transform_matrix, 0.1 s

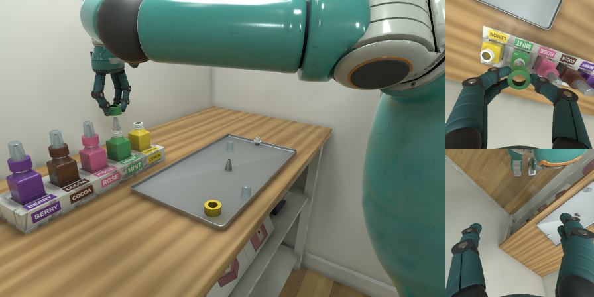R 293 -84 1161, 0 0 -100, 0 100 0, 126, tips 0 -75 146, 12 74 147, -12 74 147. L 497 573 983, 0 1 -100, -83 56 0, 28, tips 0 23 145, 12 -22 147, -12 -22 147. Base. Camera -246 528 1170, 87 -30 -39, -31 -95 3
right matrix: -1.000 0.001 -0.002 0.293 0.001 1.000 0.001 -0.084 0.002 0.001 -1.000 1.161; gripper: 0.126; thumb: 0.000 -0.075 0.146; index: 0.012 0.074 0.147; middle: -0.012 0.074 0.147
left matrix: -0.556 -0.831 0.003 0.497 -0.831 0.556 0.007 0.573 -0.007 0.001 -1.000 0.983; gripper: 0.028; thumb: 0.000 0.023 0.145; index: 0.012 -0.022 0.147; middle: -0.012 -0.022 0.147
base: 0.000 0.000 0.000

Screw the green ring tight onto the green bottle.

right matrix: -1.000 0.001 -0.002 0.293 0.001 1.000 0.001 -0.084 0.002 0.001 -1.000 1.162
left matrix: -0.557 -0.830 0.003 0.497 -0.830 0.557 0.007 0.572 -0.008 0.001 -1.000 0.977; gripper: 0.013; thumb: 0.000 0.010 0.141; index: 0.012 -0.012 0.144; middle: -0.012 -0.011 0.144
